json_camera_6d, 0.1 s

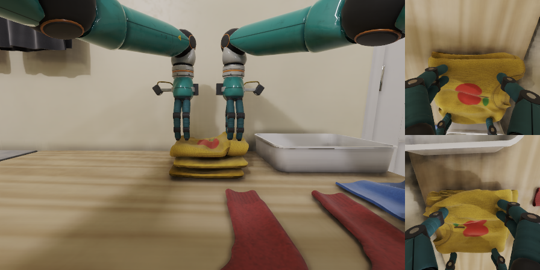R 82 -10 497, -1 99 15, 0 15 -99, 90, tips 0 -54 146, 12 53 147, -12 53 147. L -52 -10 499, 1 99 14, 0 -14 99, 89, tips 0 54 145, 12 -52 147, -12 -52 146. Base. Head 0 9. Camera 939, 0 -99 -15
{"right": {"position": [0.082, -0.010, 0.497], "rotation": [1.000, 0.010, 0.002, 0.000, 0.153, -0.988], "gripper": 0.090, "thumb": [0.000, -0.054, 0.146], "index": [0.012, 0.053, 0.147], "middle": [-0.012, 0.053, 0.147]}, "left": {"position": [-0.052, -0.010, 0.499], "rotation": [-1.000, 0.008, -0.001, -0.003, -0.145, 0.990], "gripper": 0.089, "thumb": [0.000, 0.054, 0.145], "index": [0.012, -0.052, 0.147], "middle": [-0.012, -0.052, 0.146]}, "base": [0.000, 0.000, 0.000], "head": [0.000, 0.149]}

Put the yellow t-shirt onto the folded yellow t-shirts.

{"right": {"position": [0.084, -0.007, 0.497], "rotation": [1.000, 0.011, 0.002, 0.000, 0.153, -0.988], "gripper": 0.090, "thumb": [0.000, -0.054, 0.146], "index": [0.012, 0.053, 0.147], "middle": [-0.012, 0.053, 0.147]}, "left": {"position": [-0.052, -0.004, 0.501], "rotation": [-1.000, 0.008, -0.002, -0.003, -0.147, 0.989], "gripper": 0.090, "thumb": [0.000, 0.054, 0.145], "index": [0.012, -0.053, 0.146], "middle": [-0.012, -0.053, 0.146]}, "base": [0.000, 0.000, 0.000], "head": [0.000, 0.152]}
